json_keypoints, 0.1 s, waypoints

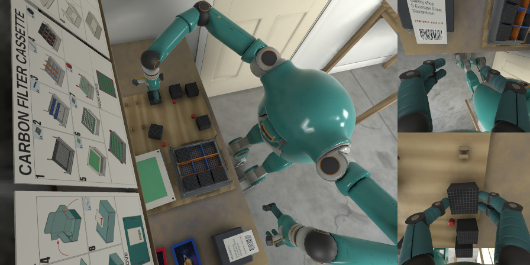R 520 -387 55, -1 1 -100, -9 -100 -1, 50, tips 0 -34 145, 12 33 147, -12 33 147. L 368 297 186, -1 -33 -94, -14 -93 33, 67, tips 0 43 145, 12 -42 147, -12 -42 147. Base. Camera 691 205 1004, -27 -32 -91, -90 42 11
{"right": {"points": [520.8, -388.0, 174.5, 523.4, -352.3, 54.8, 517.0, -422.0, 54.3], "thumb": [0.0, -34.1, 145.4], "index": [11.5, 33.0, 146.6], "middle": [-11.5, 33.0, 146.7]}, "left": {"points": [368.5, 336.8, 298.8, 361.7, 256.4, 199.8, 373.5, 338.0, 171.2], "thumb": [0.0, 42.8, 145.4], "index": [11.5, -41.6, 146.5], "middle": [-11.5, -41.6, 146.5]}, "base": [0.0, 0.0, 0.000]}

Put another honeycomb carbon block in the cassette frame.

{"right": {"points": [519.7, -387.6, 204.7, 522.5, -359.7, 84.9, 517.5, -413.7, 84.5], "thumb": [0.0, -20.7, 142.6], "index": [11.5, 21.8, 144.5], "middle": [-11.5, 22.5, 144.9]}, "left": {"points": [370.0, 336.6, 298.2, 362.2, 256.2, 199.3, 373.9, 337.8, 170.6], "thumb": [0.0, 42.5, 145.8], "index": [11.5, -41.9, 146.9], "middle": [-11.5, -41.9, 146.9]}, "base": [0.3, -0.1, 0.000]}
